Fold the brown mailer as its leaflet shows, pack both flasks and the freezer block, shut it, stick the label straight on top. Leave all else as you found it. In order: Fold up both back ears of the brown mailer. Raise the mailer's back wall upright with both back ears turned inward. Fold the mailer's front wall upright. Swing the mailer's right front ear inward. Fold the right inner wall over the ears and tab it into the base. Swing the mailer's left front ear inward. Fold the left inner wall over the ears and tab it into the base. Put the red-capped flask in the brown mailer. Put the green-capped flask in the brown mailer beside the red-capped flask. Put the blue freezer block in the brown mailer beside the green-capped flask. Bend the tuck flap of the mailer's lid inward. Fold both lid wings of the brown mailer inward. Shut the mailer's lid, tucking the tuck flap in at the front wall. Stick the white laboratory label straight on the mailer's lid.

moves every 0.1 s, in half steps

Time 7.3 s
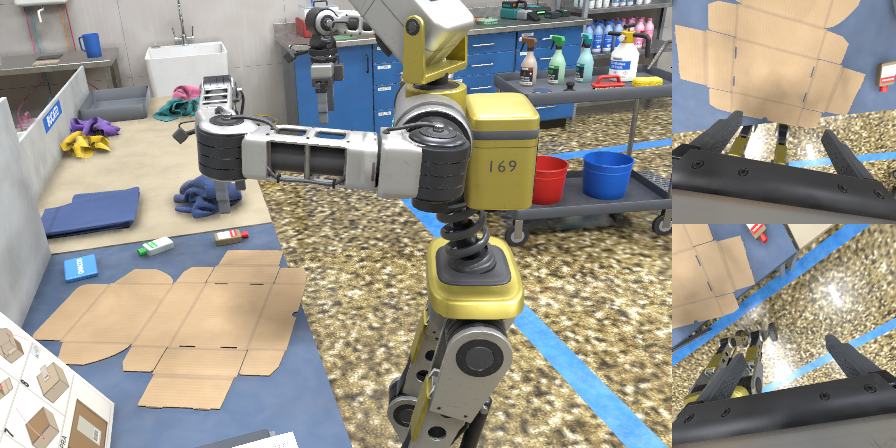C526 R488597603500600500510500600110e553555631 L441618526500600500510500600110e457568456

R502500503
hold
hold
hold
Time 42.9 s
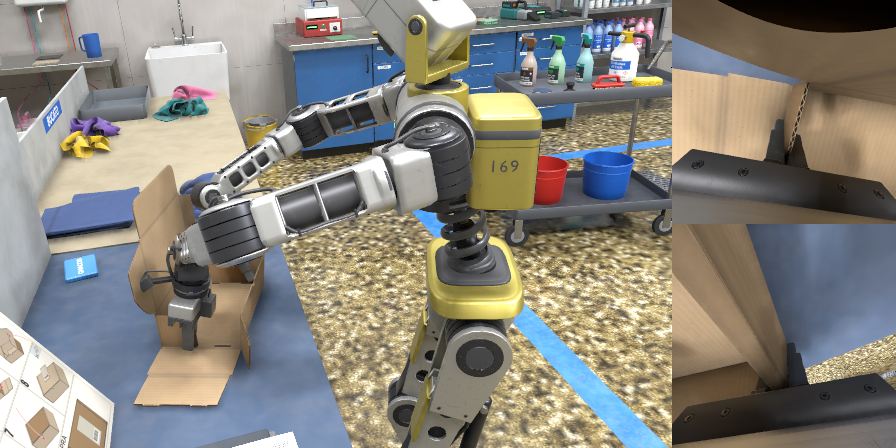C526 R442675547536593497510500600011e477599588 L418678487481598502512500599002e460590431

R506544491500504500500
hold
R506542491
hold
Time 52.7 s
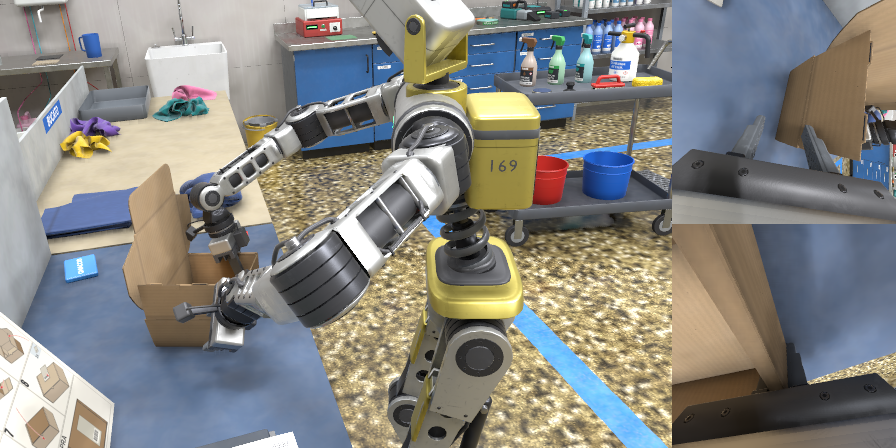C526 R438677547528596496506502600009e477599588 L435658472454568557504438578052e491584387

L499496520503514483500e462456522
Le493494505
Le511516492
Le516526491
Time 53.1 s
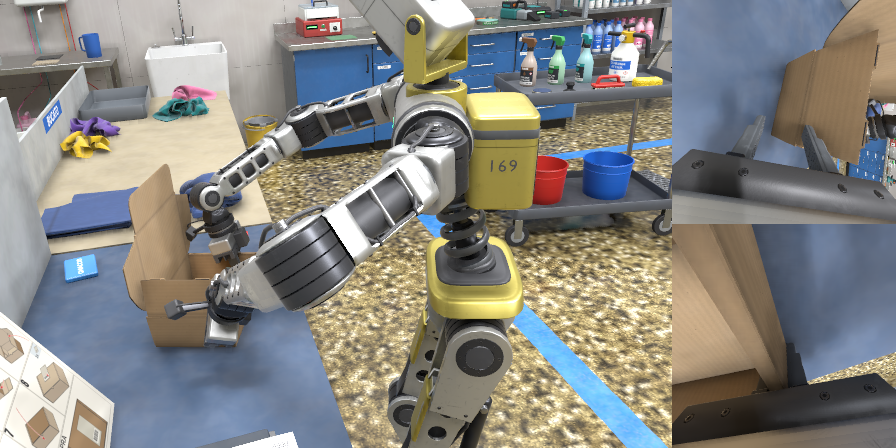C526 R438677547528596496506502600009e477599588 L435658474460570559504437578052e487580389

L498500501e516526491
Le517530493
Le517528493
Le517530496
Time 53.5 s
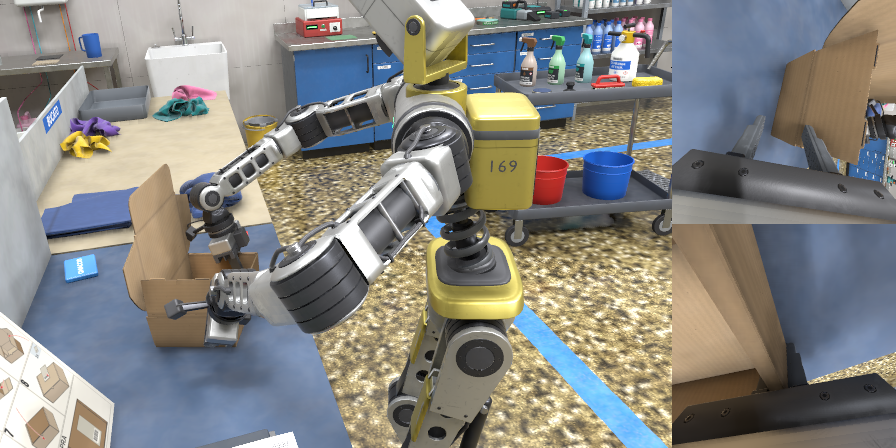C526 R438677547528596496506502600009e477599588 L435658474460570559504437578052e491586387

Le517528496
Le517526496
Le516530498
Le516528498
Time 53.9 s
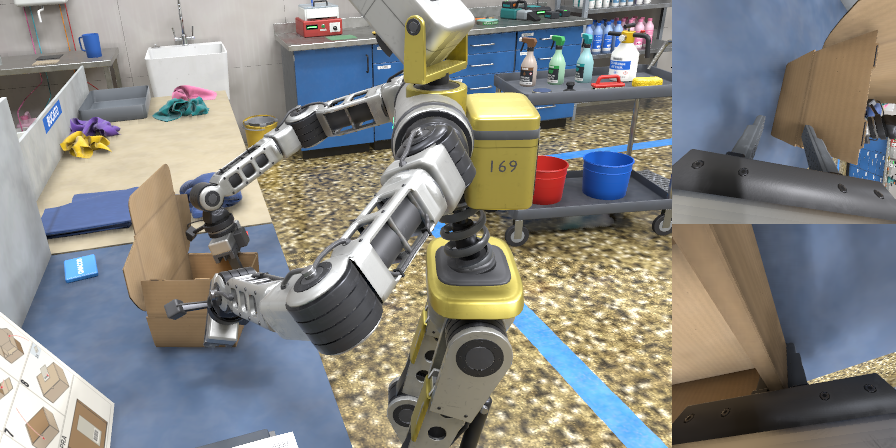C526 R438677547528596496506502600009e477599588 L435658474460570559504437578052e495592386

Le516526498
L499500508498504494505e505524504
L498502528494516477500
L499502547489528464500
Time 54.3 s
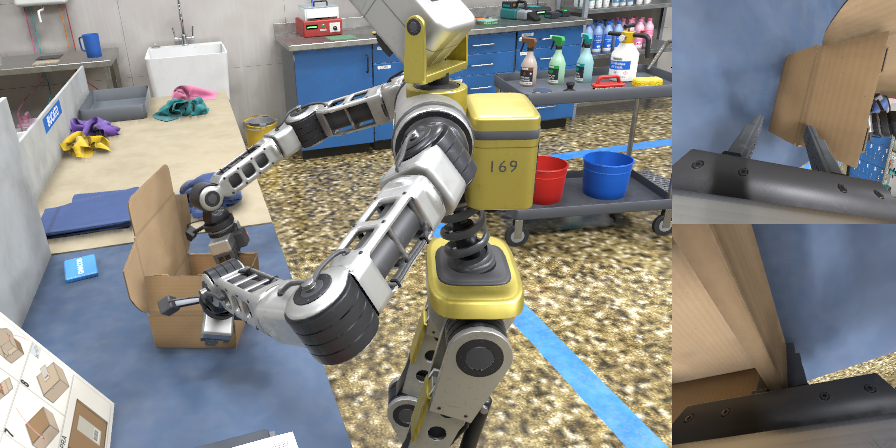C526 R438677547528596497506502600009e477599588 L434658477472576559503439579057e494597388

L501500546487530460500
L503502542487526465485
L502510555493518476500
L502520558490510485505
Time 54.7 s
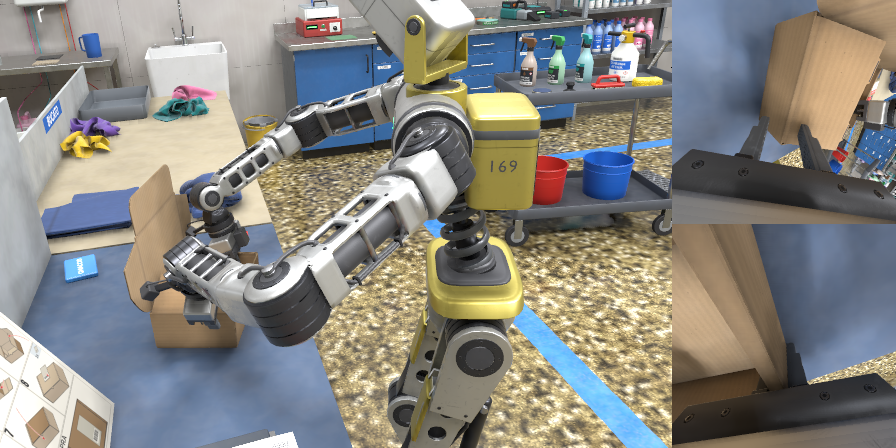C526 R437677548528596497506501600009e477599588 L435659487500583556504444583041e480599400

L503524542474502494500
L501530519457500499505
L500534507451498503500
L498542504452498505494
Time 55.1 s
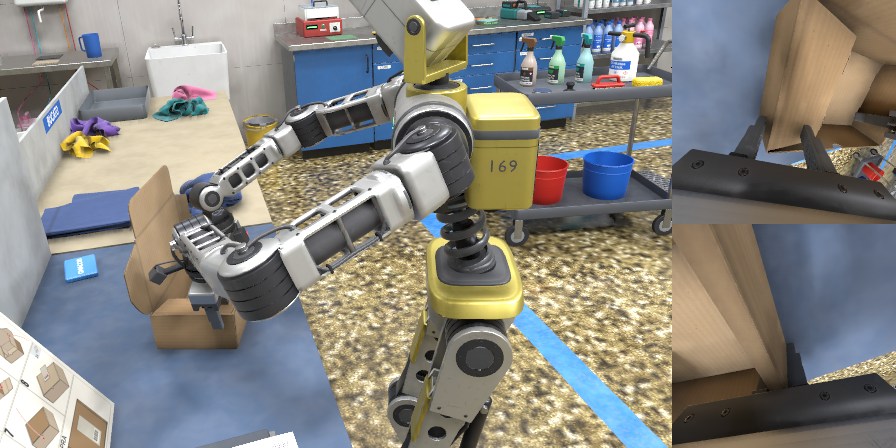C526 R437677548528596498505501600009e476598588 L435664491501596529504471596047e470598412

L496548498458498503500
L498554497467498502495
L498558494470498502500
L499552496476500500488
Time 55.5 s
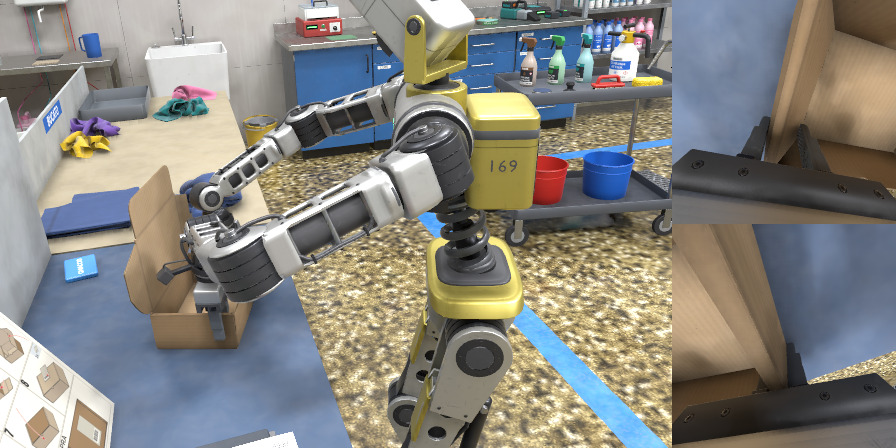C526 R437677548529596498505501600009e476598588 L435672489501600503504497600029e465599424

L500532493486500490500
L500520497496500481490
L499514491497498472500
L499514488497498468490
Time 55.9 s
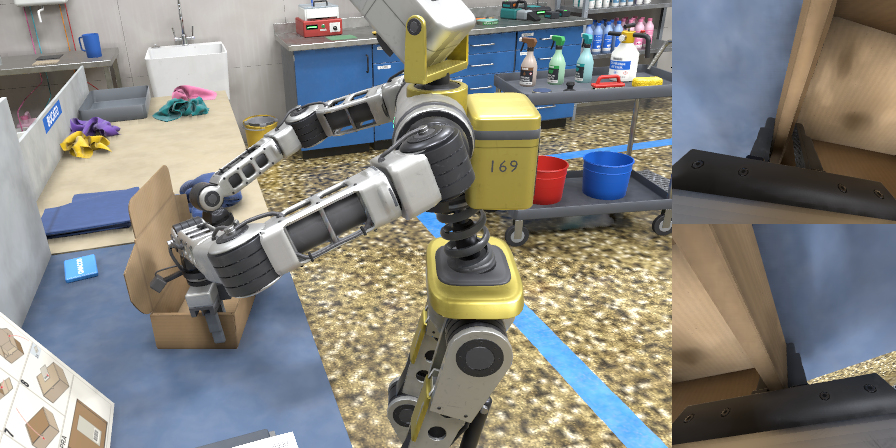C526 R437677548529596498505501600009e476599588 L435673489516599501505499600025e463600429

L498514487494498467490
L500514486494498470490
L500514486494498477490
L499516488494498485490
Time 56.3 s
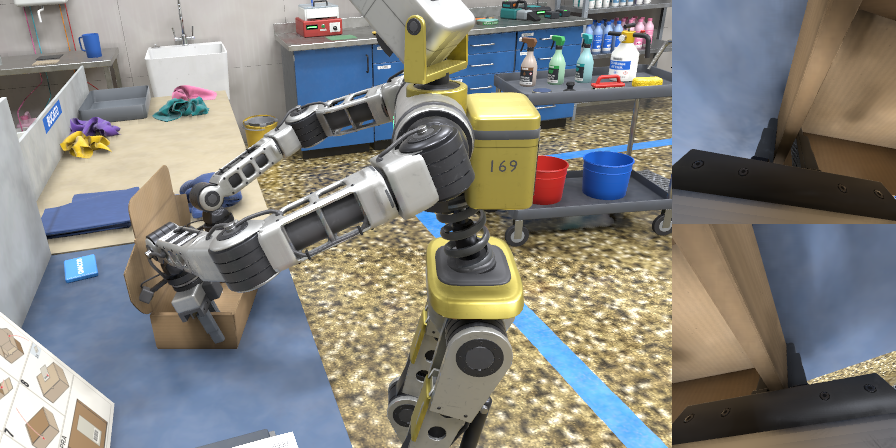C526 R437677548529596498505501600009e476598588 L435673488533594501505497600018e462601435

L499522488491498491490
L500532490493498497491
L503546490494498499492e503512510
L505554494
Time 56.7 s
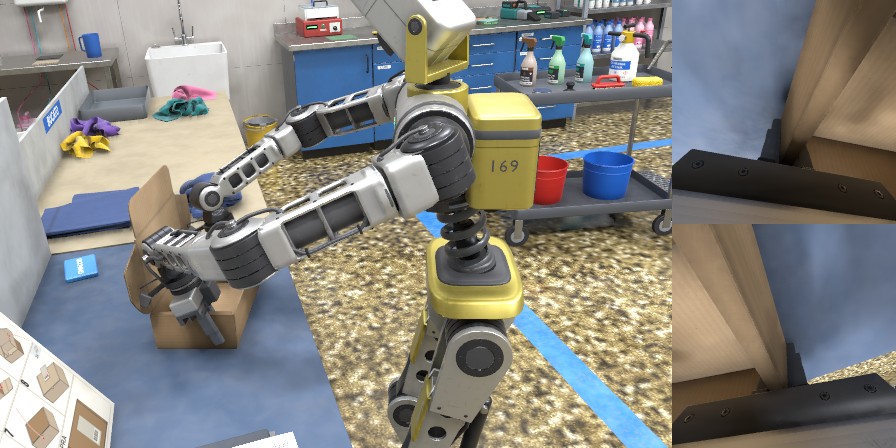C526 R438677548529596498506501600009e476599588 L435675487535594499505499600010e462602437

L508548497
L506536498499496498503
hold
hold
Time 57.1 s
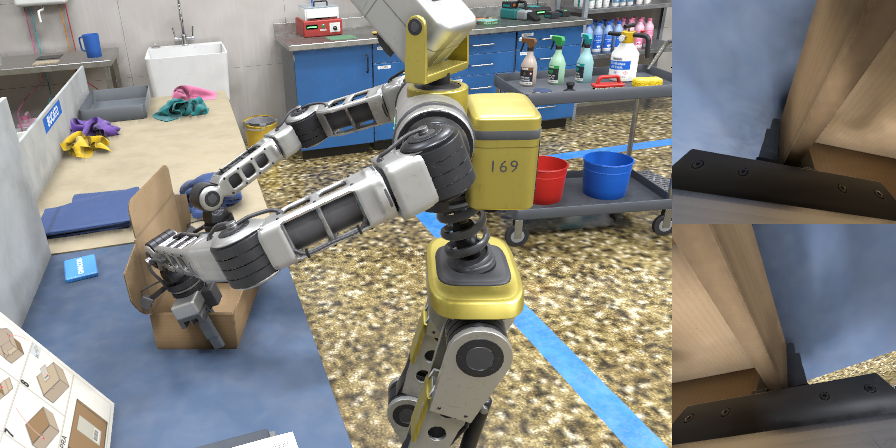C526 R438677548529596498506501600009e476599588 L434677487533595499505499600013e462602437

hold
R497502500500500500500 L497502500500500500500
hold
hold
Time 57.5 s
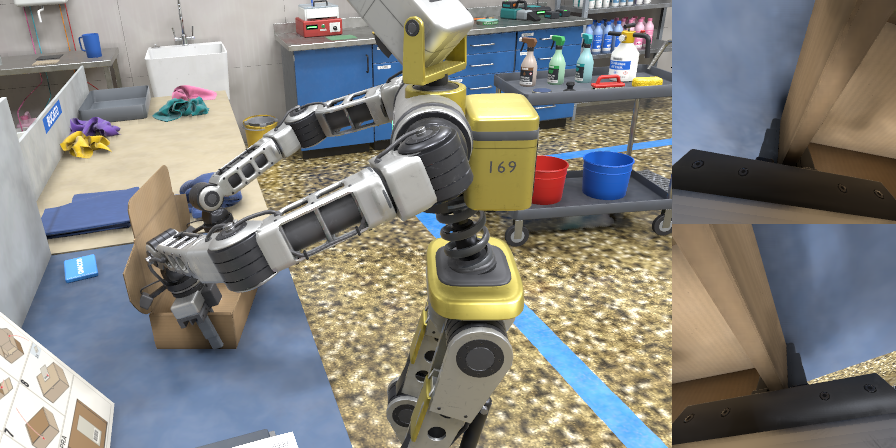C526 R437677548528596498506500600009e476598588 L434677487531595499505499600013e462602436

hold
hold
R500500500499500498517 L502502499499500496513
R500494500500500500500 L500496500500500500500
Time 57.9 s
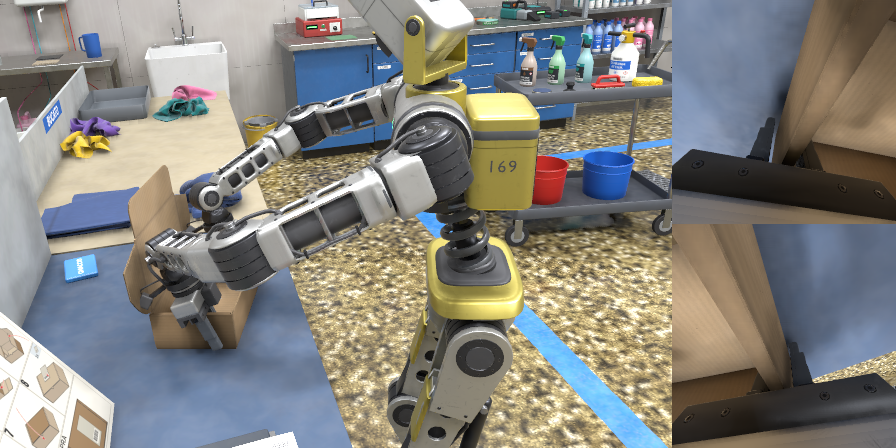C526 R437677548528596498506501600027e476598588 L434676487532595499505499600026e462602437

R497464500502500513500 L496466498499500516500
R494428502503500528505 L493428497500500532506
R493398505502500538500 L492396496501500543500
R493392515503500539509 L496384488501500543503
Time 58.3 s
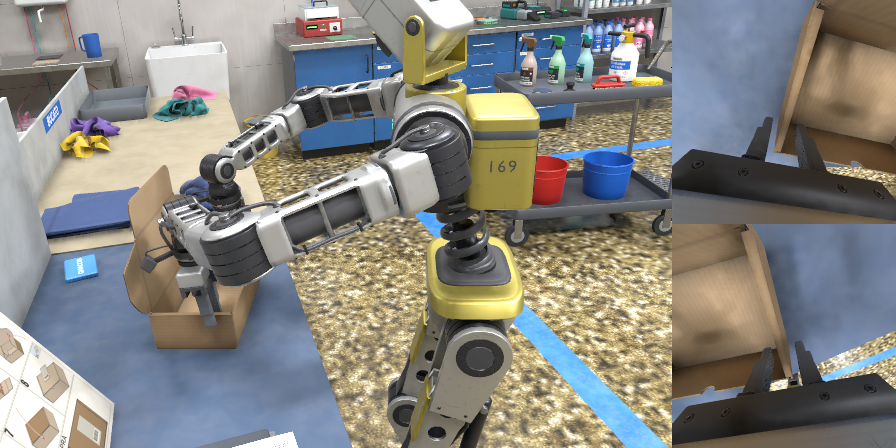C526 R436660549507600499505500600041e479590598 L433659487508600499505500600035e462594426

R488418548502492533500e540448567 L514390465502500533500e515436425
R481452584499484526507e553462571 L534406441501502519500
R479482608498480518500 L547420425501502509500
R479500618498480514507 L554426417501502504500
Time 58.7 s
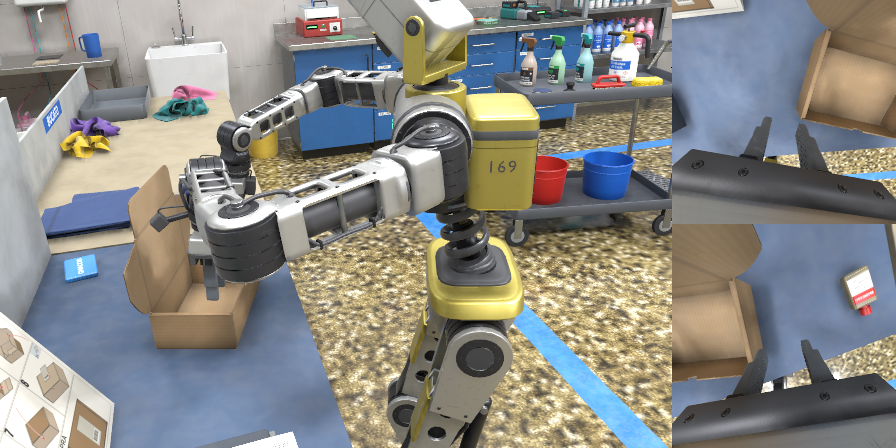C526 R432650568489599498494501600055e490582613 L440639474493600501506500600035e469582409

R479508618498478511500 L559430414500502503500
R479508618499478513507 L559430414498504501503
R479508618499478513500 L559430414500504500500
R479508616499478513504e540496525 L559430414501502502500
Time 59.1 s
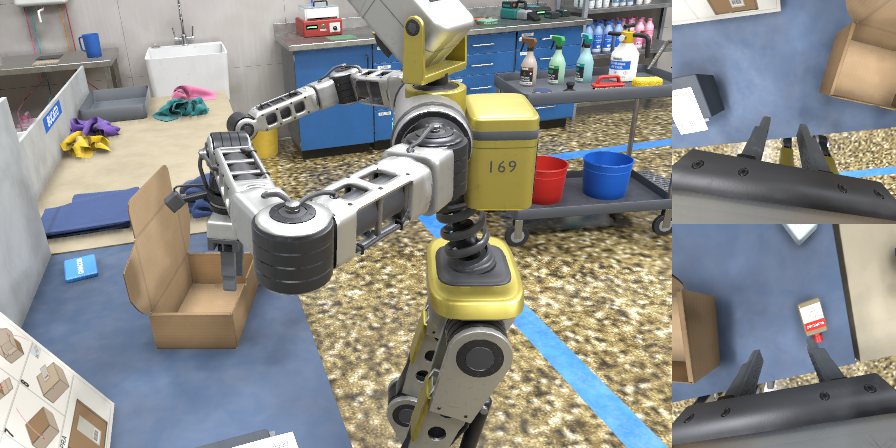C526 R427652593480598494478501597065e502583623 L453623455490600501508500600038e485576391

R482504596500482510500e529498516 L559430414500502503500
R487502571500486507500e516504508 L556432416498502501500
R493504539e511502505 L548442429500502500500
R498502514500498503500 L536456447500502500503
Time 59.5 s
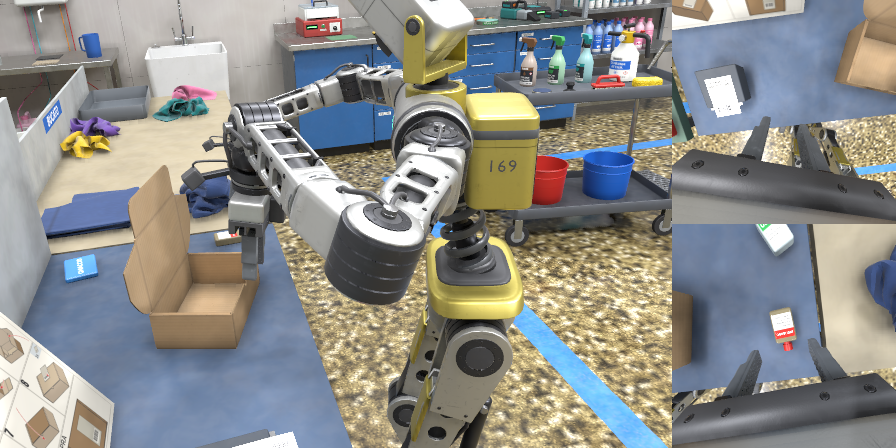C526 R424653606476597492469501595065e506583625 L464609439487599501509500600039e506573379

L521478471
R499500498 L505494489
hold
hold
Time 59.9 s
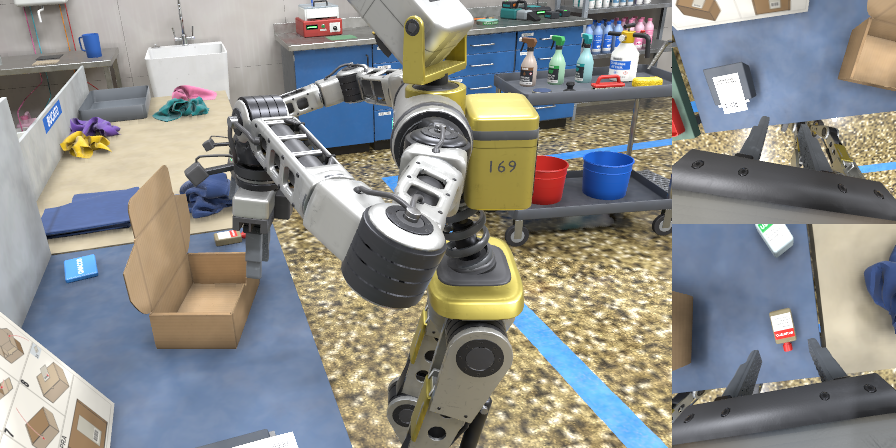C526 R424653606476597492469501595065e506583625 L466608437488599501509500600041e510573378

hold
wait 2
R493534497
R487568495
R484586494
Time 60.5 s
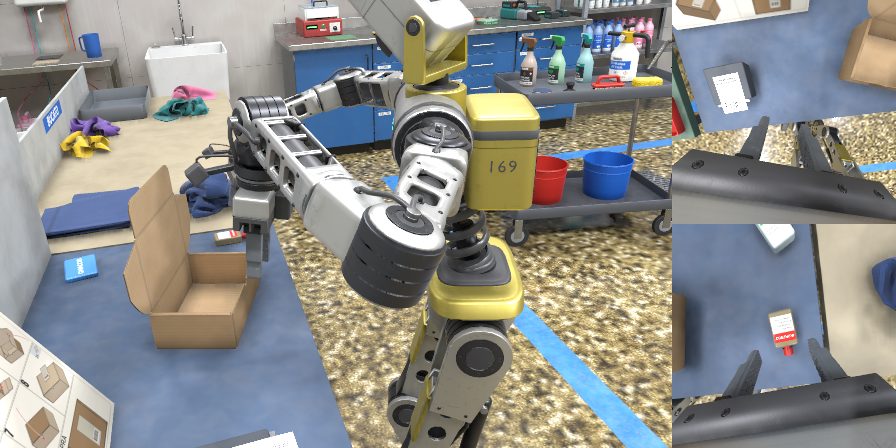C526 R423660606476597492469501595065e504586623 L466608437488599501509500600041e510573378

R483582493
R487564495
R489546495
R492530499
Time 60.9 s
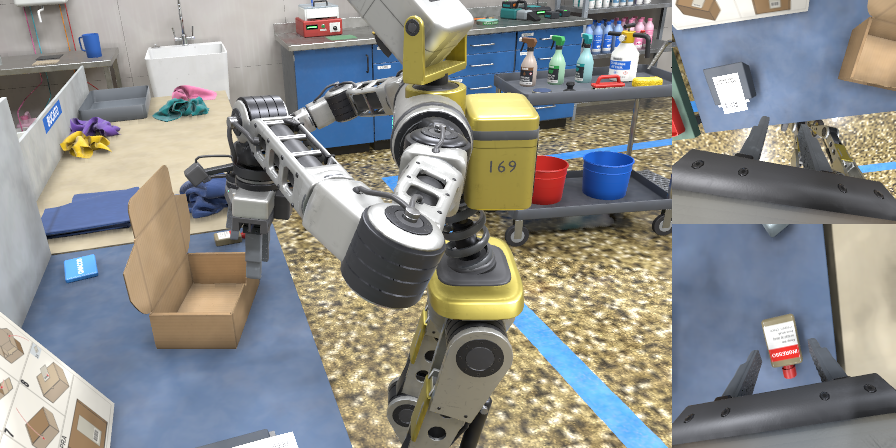C526 R420674605476597492469501595065e499593619 L466608437488599501509500600041e510573378

R494520499500502500476
hold
R499502498
hold
R500496500
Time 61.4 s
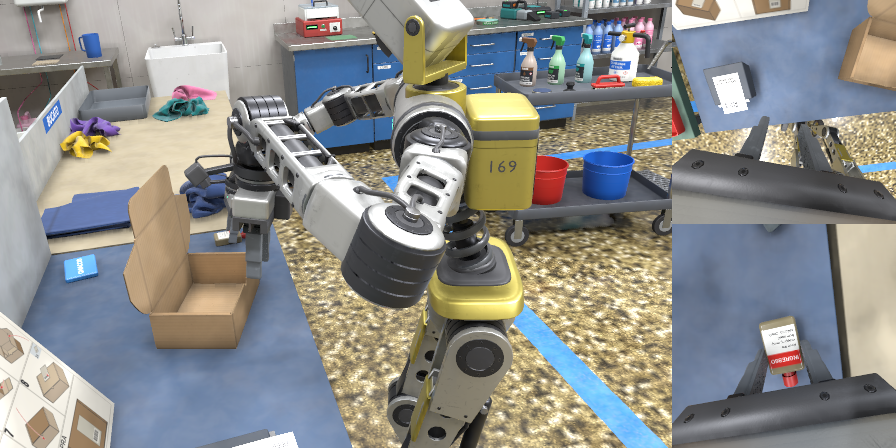C526 R419677604476597492470501595046e498595617 L466608437488599501509500600041e510573378

R500474500
R498444501e508468514
R498410501e511454519
R504390495e522450524
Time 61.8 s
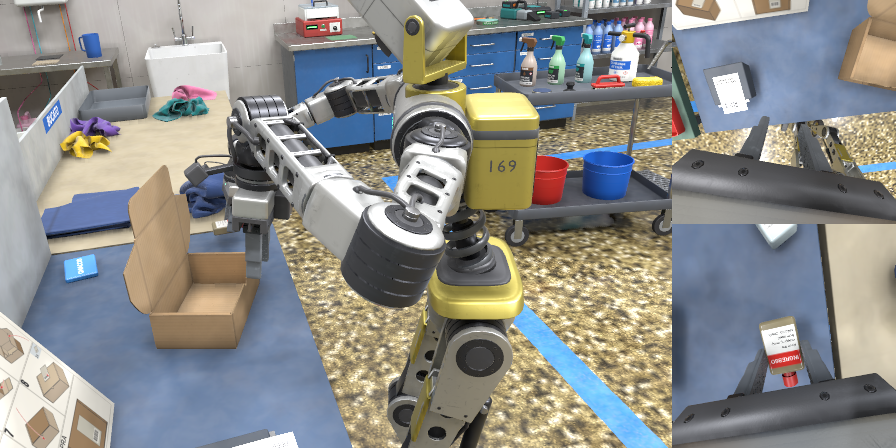C526 R419666604476597492470501595046e499589620 L466608437488599501509500600041e510573378

R524394475500502500500e526454526
R546414450502506499500
R555446422502510499500
R552476397499512498500
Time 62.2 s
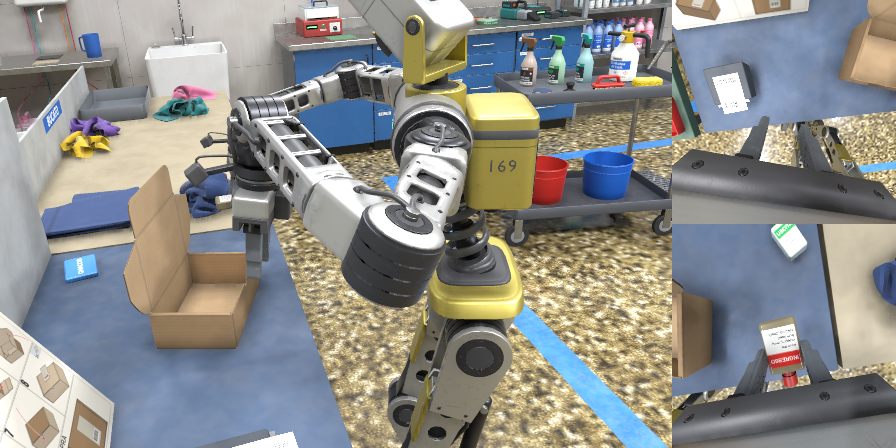C526 R427647594475597494474500597046e506581625 L466608437488599501509500600041e510573378

R527492383499514498500 L500500500
R500496375499512498500e440496464
R487498372499512498500
R483496372500512500500
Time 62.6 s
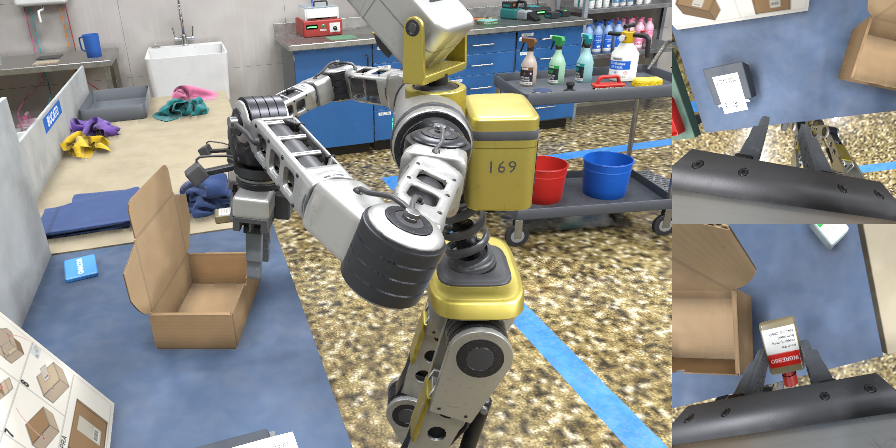C526 R430646568476597496484500599046e495580618 L466608437488599501509500600041e510573378

R486496373500514500500
R486494373498514501500
R486496373498512501500e431504409
R486500373500512500500e437498405
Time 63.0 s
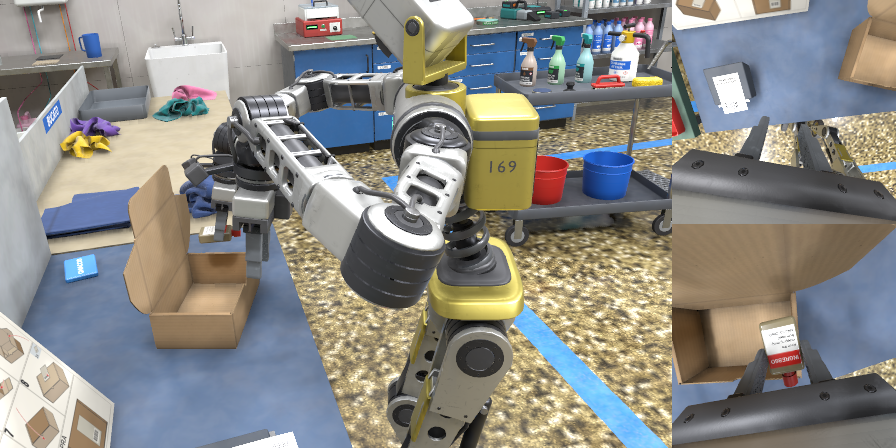C526 R427645540476597498493500600046e480582601 L466608437488599501509500600041e510572378

R482506375500512500500
R476512377500512500500
R470514379500512503500
R469522387500510503500
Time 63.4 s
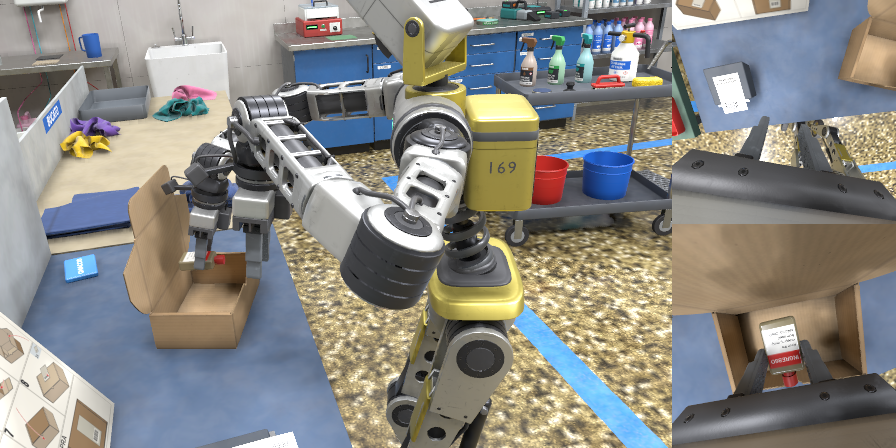C526 R422647513476597501503500600046e469584576 L466608437488599501509500600041e510573378

R468528417500506503500
R470532450
R481524480
hold
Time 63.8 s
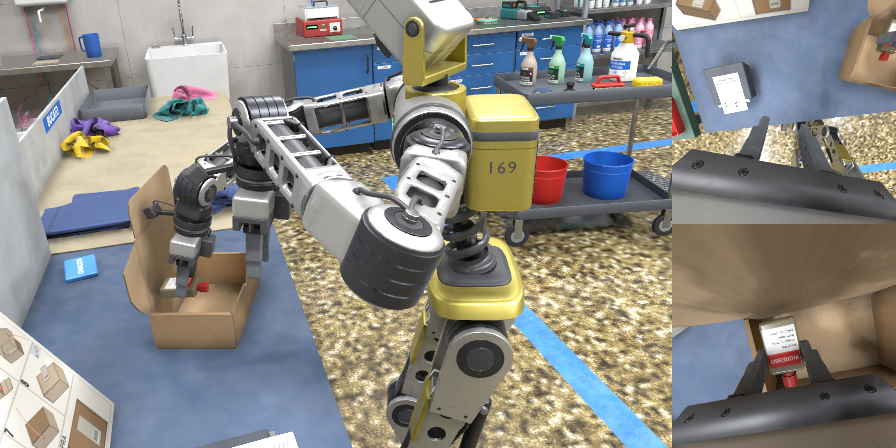C526 R417653500475597502506500600046e468589560 L466608437488599501509500600041e510573378

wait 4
R500498500
hold
hold
hold
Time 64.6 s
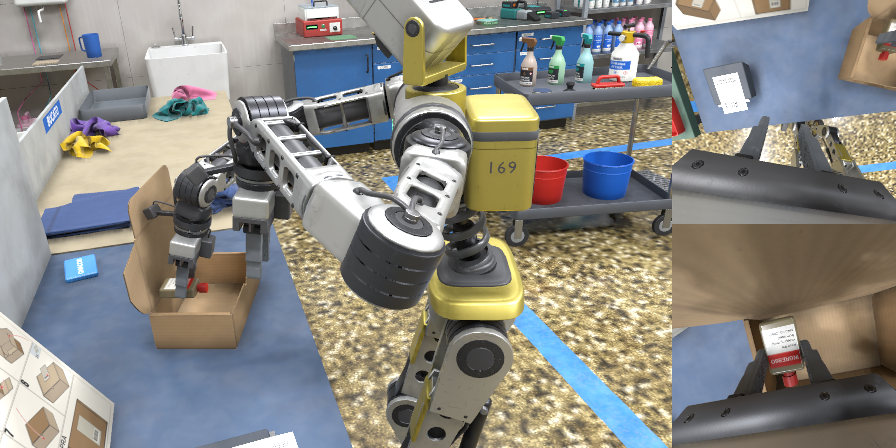C526 R416653500474597501506500600046e468589560 L466608437488599501509500600041e510573378

R501534502e503510498
R501568502e506528488
R500582500e510540483
R500576500e510540483
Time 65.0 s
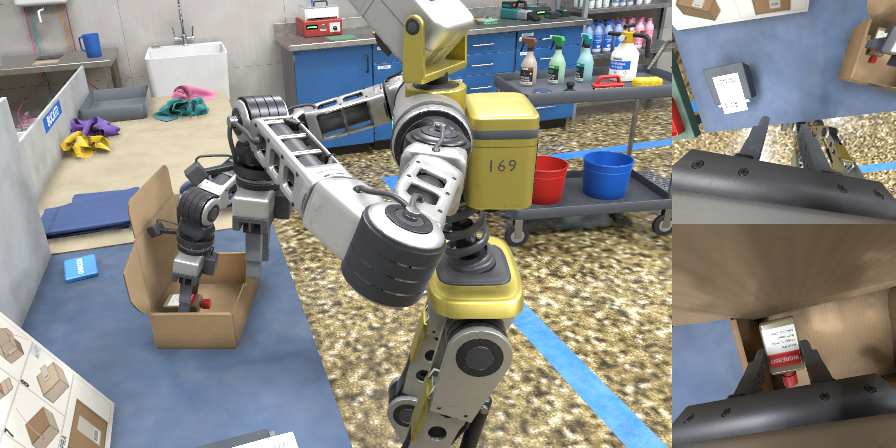C526 R417665501475597501506500600046e469594558 L466608437488599501509500600041e510572378

R500558500
R500540500
R500526500
R500518500500500500510
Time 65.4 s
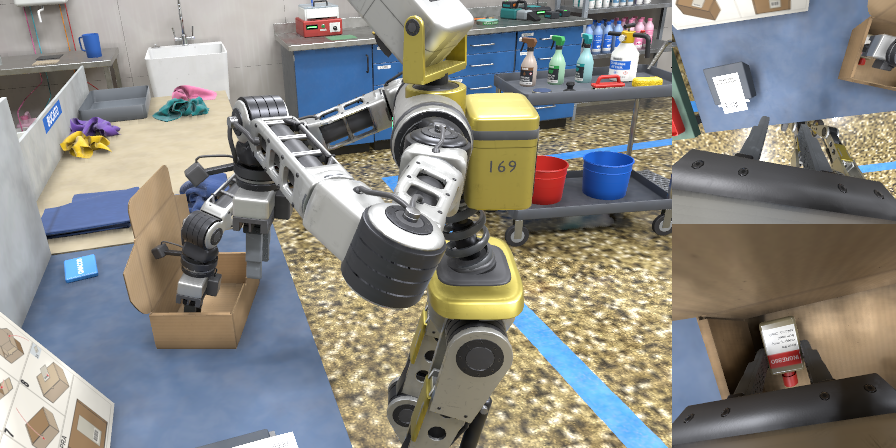C526 R416675501474597501506500600046e471599555 L466608437488599501509500600041e510573378

R500510500500502500507
hold
R500500500500500500500
R500494500
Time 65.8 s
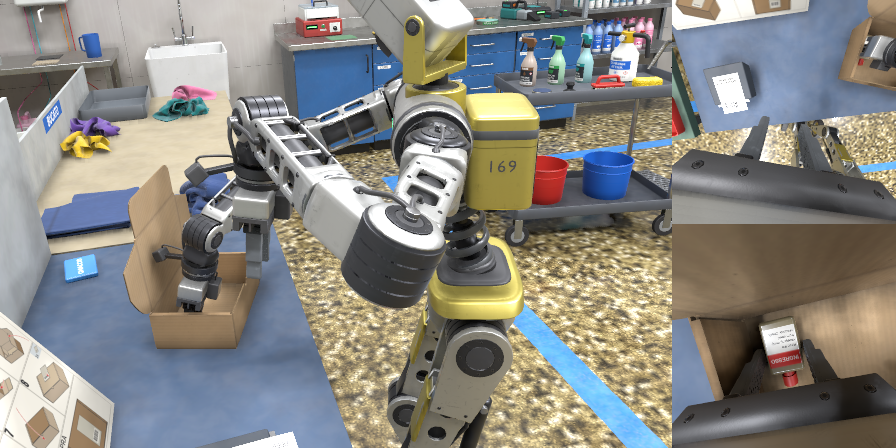C526 R416676501475597502506500600053e471600555 L466608437488599501509500600041e510573378

R500462500
R501426502
R510396503e485440538
R519388513
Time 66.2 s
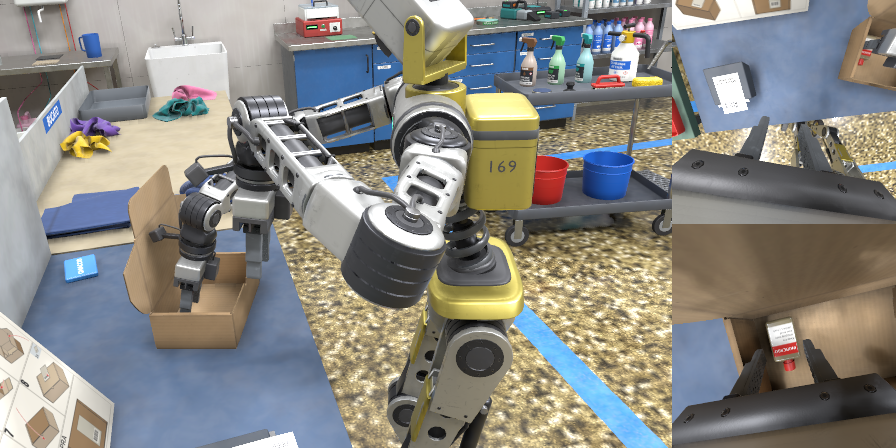C526 R417662501474597501506500600053e469592560 L466608437488599501509500600041e510573378

R528416554500498500500
R537454597499496498503
R538482623499496498500e526480626
R536496627502496499500
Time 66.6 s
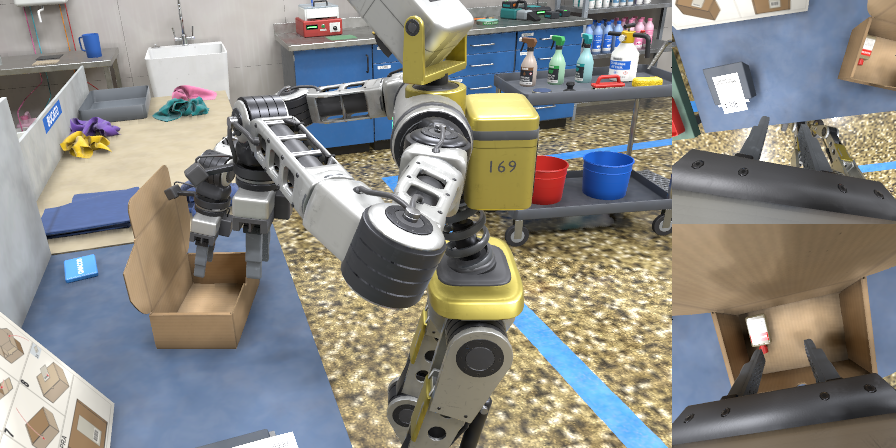C526 R424649518474597500504501600056e471585582 L466608437488599501509500600041e510573378

R537502628502496499500
R537502628500496497500
R537500628499494498500e573490605
R537500628500494500504e578484596
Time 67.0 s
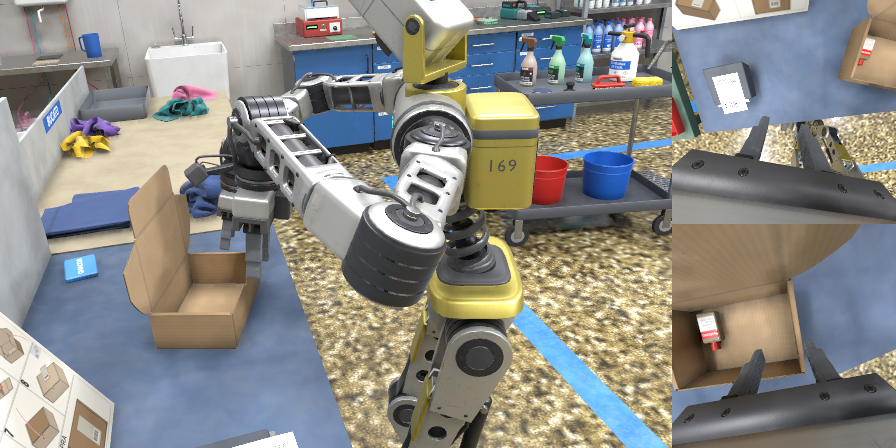C526 R432649546474597499500501600056e484583606 L466608437488599501509500600041e511572378

R537500628502496499500
R538500625502496499500
R535498625500496500500
R536500627500496500503
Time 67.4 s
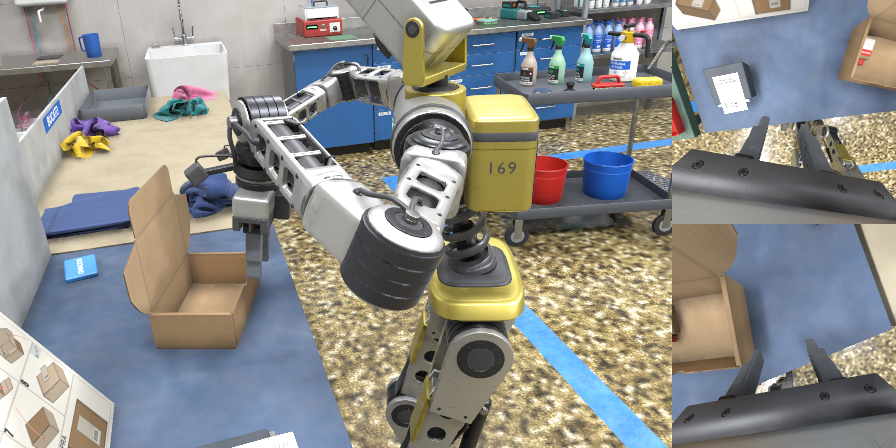C526 R440649574474597499497501600060e504581624 L466608437488599501509500600041e510573378

R536498627502496499500e596484545
R538500625500496497500
R536500627500496500500
R536500627500496500500
